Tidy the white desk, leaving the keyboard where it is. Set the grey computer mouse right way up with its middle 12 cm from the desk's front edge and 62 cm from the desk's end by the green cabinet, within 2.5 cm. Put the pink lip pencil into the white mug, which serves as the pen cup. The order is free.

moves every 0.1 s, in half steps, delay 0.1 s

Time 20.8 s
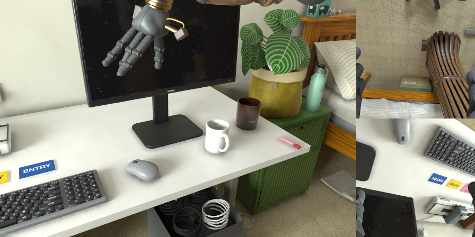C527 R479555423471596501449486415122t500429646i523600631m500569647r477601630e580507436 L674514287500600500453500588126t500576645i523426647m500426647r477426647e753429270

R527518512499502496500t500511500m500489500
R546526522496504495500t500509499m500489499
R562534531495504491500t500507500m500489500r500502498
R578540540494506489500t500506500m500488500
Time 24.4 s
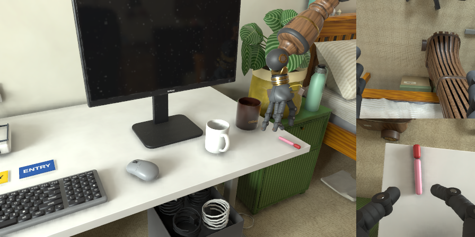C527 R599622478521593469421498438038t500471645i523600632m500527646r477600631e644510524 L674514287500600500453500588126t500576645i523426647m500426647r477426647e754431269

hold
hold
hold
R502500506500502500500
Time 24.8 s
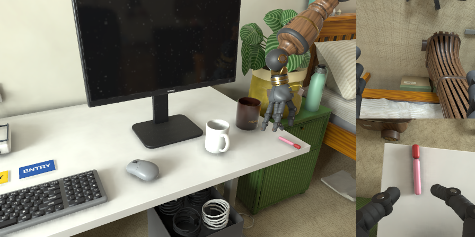C527 R599622478521593469421498438038t500471645i523600632m500527646r477600631e643510524 L674514286500600500453500588126t500576645i523426647m500426647r477426647e754431269

hold
hold
hold
R498508501t500502500i500503497m500498500r500502498
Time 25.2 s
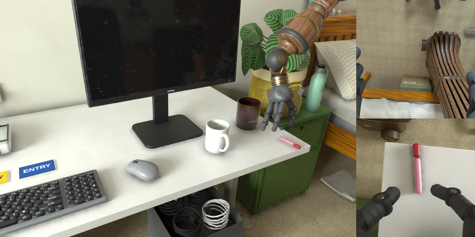C527 R599622478521593469421498439038t500471645i523600632m500527646r477600631e643510524 L674514287500600500453500588126t500576645i523426647m500426647r477426647e754431269

R494522500t500504500m500495500
R489538500500502500500
R491546499t500504500m500496500
R495544498t500501500m500497499
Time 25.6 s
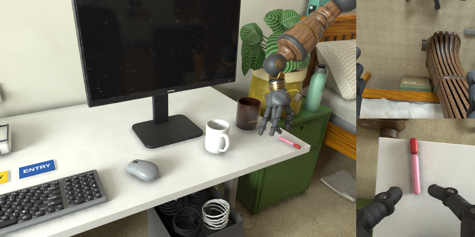C527 R598630478521593469420498440030t500475645i523599632m500522646r477599632e648522519 L674514287500600500453500588126t500576645i523426647m500426647r477426647e754431269

R497538499t500505499i500501499m500492498r500501499
R500526500t500501500i500504497m500499500r500503497 L500500500
R503514501t500503499i500502498m500495499r500502498
Rt500500501i500504496m500501501r500504496 L503498501
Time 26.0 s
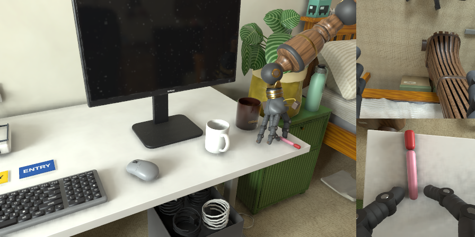C527 R597635478521593469420498439022t500478643i523599633m500518646r477599633e650529515 L674514287500600500453500588126t500576645i523426647m500426647r477426647e754429270

Rt500502500i500502498m500496499r500502498 L499498503
Rt500498502m500504501r500504496 L494500502
Rr500504496
Rt500498502i500503498r500507494
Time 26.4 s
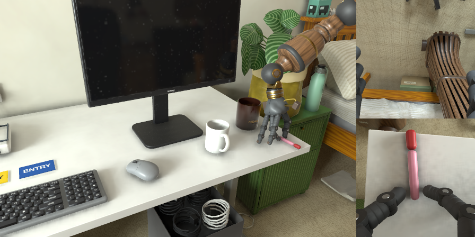C527 R597635478522593470420499440023t500478644i523598633m500519646r477598633e650529515 L674514287500600500453500588126t500576645i523426647m500426647r477426647e753429270

Rt500501502i500505496m500497501r500505496
Rt500503501
Rt500503501m500495500
Rt500504501m500494500
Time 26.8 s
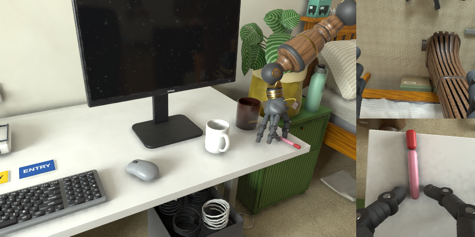C527 R598635478522593470420499440019t500480644i523601631m500517647r477602629e650529515 L674514287500600500453500588126t500576645i523426647m500426647r477426647e753429270

Rm500494500
Rt500504500m500494500
Rt500505500m500494500
Rt500505500m500494500
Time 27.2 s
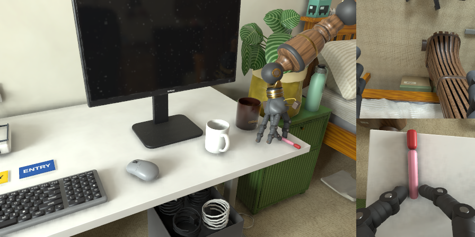C527 R598635479522593470420499440012t500481645i523601630m500510647r477603629e650529515 L674514287500600500453500588126t500576645i523426647m500426647r477426647e753429270

Rt500505500m500494500
Rt500503499m500496498
Rt500506498i500499501m500492496r500498502
Rt500508497i500495504m500491495r500494505
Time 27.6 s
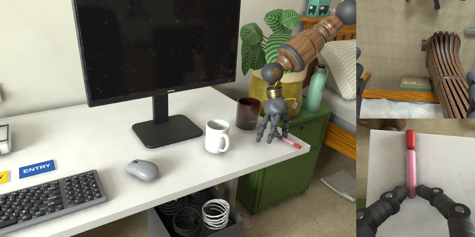C527 R598635479522593470420499440009t500481645i523601631m500507647r477602630e650529515 L674514287500600500453500588126t500576645i523426647m500426647r477426647e753429270

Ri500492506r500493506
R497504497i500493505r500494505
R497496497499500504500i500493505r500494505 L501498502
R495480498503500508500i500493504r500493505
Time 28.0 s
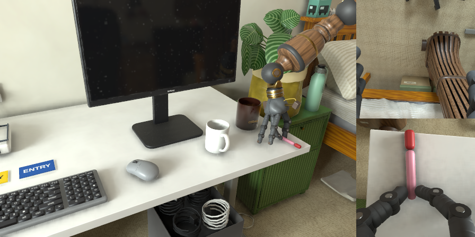C527 R598635479521593470420499440008t500482645i523593637m500507646r477595636e651528516 L674514287500600500453500588126t500576645i523426647m500426647r477426647e754430270

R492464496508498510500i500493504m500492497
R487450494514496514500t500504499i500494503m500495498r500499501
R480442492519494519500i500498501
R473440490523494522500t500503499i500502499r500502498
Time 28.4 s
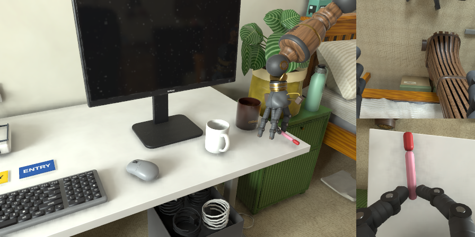C527 R594625478512597480422497437008t500482645i523585641m500508647r477591639e646515522 L674513287500600500453500588126t500576645i523426647m500426647r477426647e754430269

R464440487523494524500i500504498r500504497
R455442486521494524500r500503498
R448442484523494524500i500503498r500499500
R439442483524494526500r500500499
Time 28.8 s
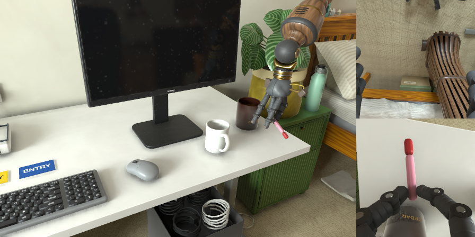C527 R584612475495600498426495433008t500482645i523589639m500508647r477593637e634501524 L674513287500600500453500588126t500576645i523426647m500426647r477426647e754430270

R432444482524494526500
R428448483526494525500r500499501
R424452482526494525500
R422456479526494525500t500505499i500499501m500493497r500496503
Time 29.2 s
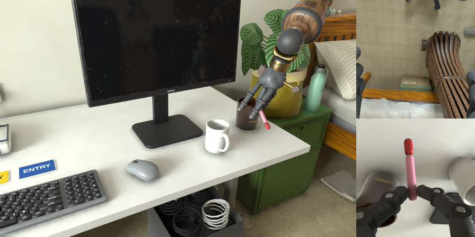C527 R568600472476596516431494428008t500482645i523590638m500508647r477592637e637514520 L674513287500600500453500588126t500576645i523426647m500426647r477426647e754430270

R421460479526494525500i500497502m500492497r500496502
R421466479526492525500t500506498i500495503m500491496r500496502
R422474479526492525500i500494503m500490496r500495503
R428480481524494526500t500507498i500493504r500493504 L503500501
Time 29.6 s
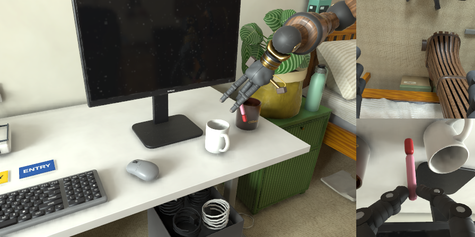C527 R548592466456584533436496424008t500482645i523585641m500508647r477586641e640538504 L674514287500600500453500588126t500576645i523426647m500426647r477426647e754430270

R430486482524494526500i500494503m500490495r500493504
R438496486523494522500i500495503r500494503
R449502488521494518500
R465502491515494514500
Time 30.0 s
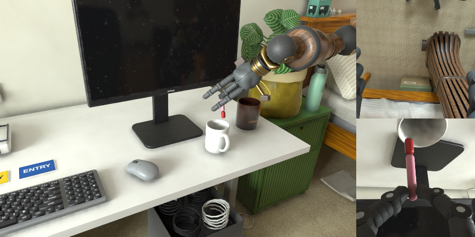C527 R536590464444572542439498421007t500483645i523580644m500508647r477580644e640552487 L674514287500600500453500588126t500576645i523426647m500426647r477426647e754429270

R480502492510496509500i500498501r500498501
Rt500505498i500499500m500491496
R499500496t500503499i500503498m500494498r500502499
Ri500507496m500495498r500507497
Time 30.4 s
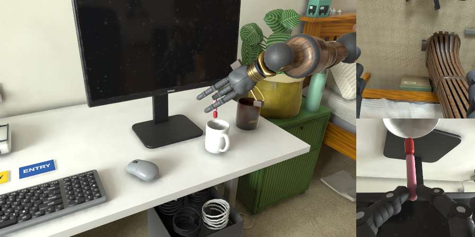C527 R533590463441567544440499420008t500482645i523579645m500508647r477579645e640554483 L674514287500600500453500588126t500576645i523426647m500426647r477426647e754430270

Ri500509496r500509495
Ri500508496r500508496
hold
R501500502501500502500i500503498r500503498
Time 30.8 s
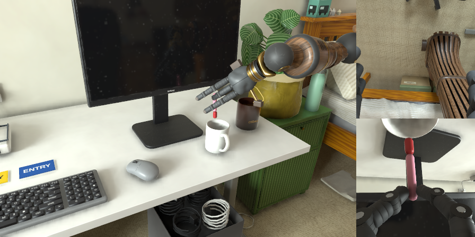C527 R533590463441567544440499420008t500482645i523589640m500508647r477589640e640554483 L674514287500600500453500588126t500576645i523426647m500426647r477426647e754430270

Rr500503498
R500500500
Rr500501499
Rr500501499
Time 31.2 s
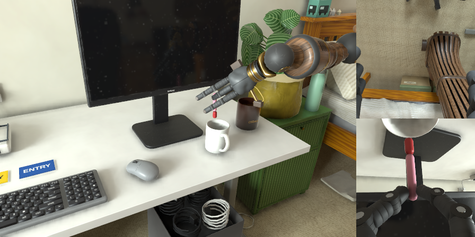C527 R533590463440567544440499420008t500482645i523590639m500508647r477591638e641554482 L674514287500600500453500588126t500576645i523426647m500426647r477426647e754430269

R500500500
R502506499r500499500
R502520499
R504536499
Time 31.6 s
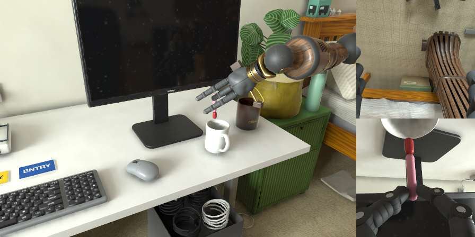C527 R533592463440567544440499420008t500482645i523590639m500508647r477590638e641555482 L674514287500600500453500588126t500576645i523426647m500426647r477426647e754430270

R505552496
R507560495
R507560495
R505554496
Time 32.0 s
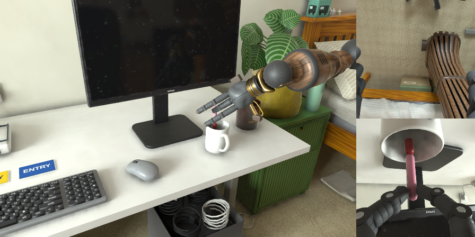C527 R534605462440567544440499420008t500482645i523590639m500508647r477590638e645558476 L674514287500600500453500588126t500576645i523426647m500426647r477426647e754430270

R504544499
R504532499
R504520499
R504510499
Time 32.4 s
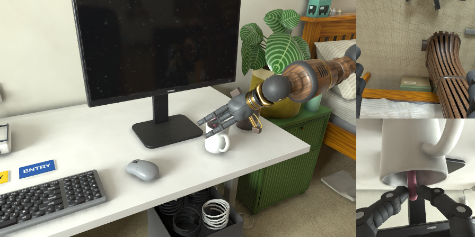C527 R535612462440567545440499420008t500482645i523590639m500508647r477590638e646560473 L673514287500600500453500588126t500576645i523426647m500426647r477426647e754430270

R503504501
R500500500
R497500497
hold
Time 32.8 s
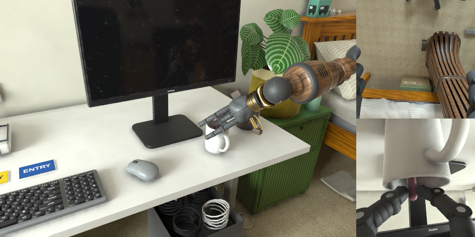C527 R535613462440567544440499420008t500482645i523590639m500508647r477590638e646560472 L674514287500600500453500588126t500576645i523426647m500426647r477426647e754431269

hold
R503496503t500502500m500497499
R503492503t500499500m500499500
R503488503t500499500m500502500
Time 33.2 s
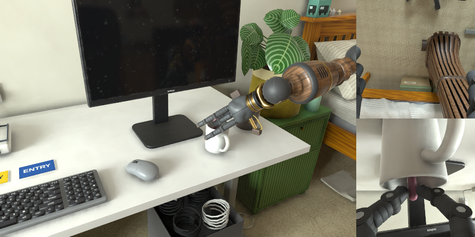C527 R535612462440567544440499420009t500482645i523590639m500509647r477590638e646560473 L674514287500600500453500588126t500576645i523426647m500426647r477426647e754431269

R501484502t500497500m500503500
R502468499t500496500m500504500
R506452498t500492500i500503498m500512500r500504498
R515436499t500485500i500508494m500519500r500508495
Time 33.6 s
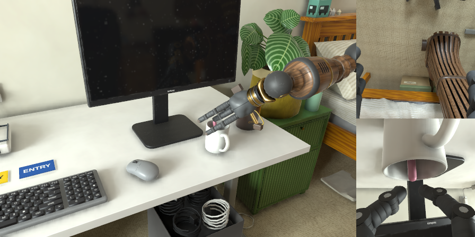C527 R536604462440567544440499420023t500476645i523592638m500517647r477593637e646559476 L674514287500600500453500588126t500576645i523426647m500426647r477426647e754430269

R523428498t500485499i500509493m500519499r500509494
R531426498t500491499i500508494r500507494
R537428496t500497500i500506495
R537436496r500503497
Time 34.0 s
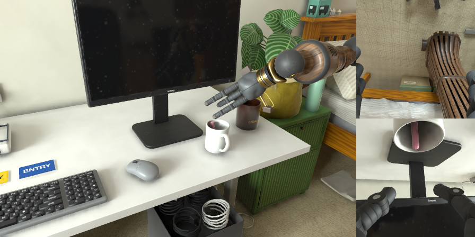C527 R543588461440567544440499420050t500465645i523601630m500532646r477598633e647555484 L674514287500600500453500588126t500576645i523426647m500426647r477426647e754430269

R530446496
R522462496i500503497r500504496
R515476499r500504496
R508488499 L500498500
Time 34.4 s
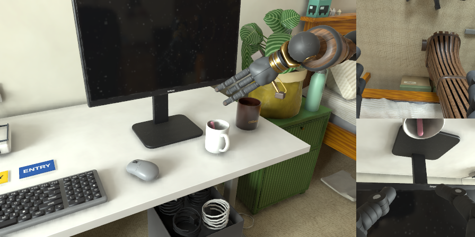C527 R547581460440567544440499420050t500465645i523600631m500533646r477599633e648553489 L674514287500600500453500588126t500576645i523426647m500426647r477426647e754431269

Rr500504496
L498500501
hold
R498500501
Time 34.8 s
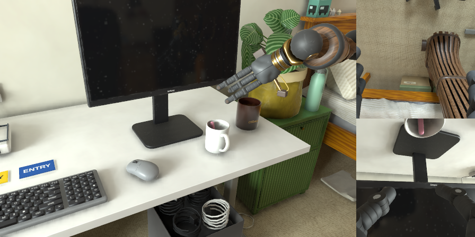C527 R547581460440567544440499420050t500465645i523600631m500533646r477598633e648553489 L674514287500600500453500588126t500576645i523426647m500426647r477426647e754429270

Rr500504496
hold
R502496499
R501496497r500504496
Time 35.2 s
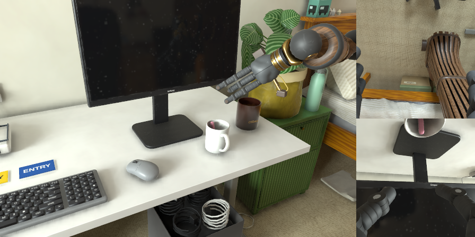C527 R547580460440567544440499420050t500465645i523600631m500533646r477598633e648553489 L674514287500600500453500588126t500576645i523426647m500426647r477426647e754430270

hold
hold
hold
R500500500r500504496
hold
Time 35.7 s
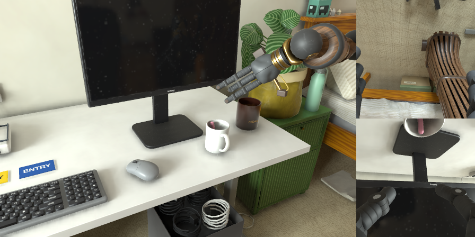C527 R547580460440567544440499420050t500465645i523600631m500533646r477598633e648553488 L674514287500600500453500588126t500576645i523426647m500426647r477426647e754430269

Rr500506494
hold
hold
Rr500504496
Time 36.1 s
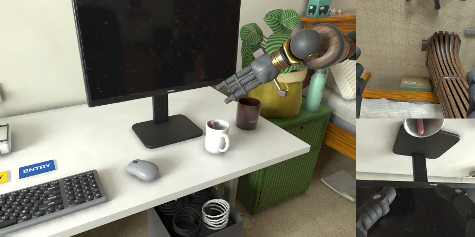C527 R547580460440567544440499420050t500465645i523600631m500533646r477599632e648553488 L674514287500600500453500588126t500576645i523426647m500426647r477426647e754430269

hold
hold
R503498501 L503498501
hold
